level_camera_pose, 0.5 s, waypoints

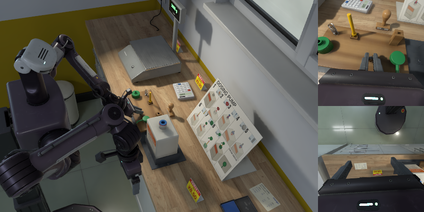R -73 960 636, 0 100 0, -41 0 91, 110. L -66 1296 1282, 70 64 32, 42 0 -91, 12. Base. Camera 2248, 2 70 71, 100 -3 0
R482740409500600500459500591110 L483824571570564532542500409012 B500500500

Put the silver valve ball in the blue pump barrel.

L485811567570564532542500409000
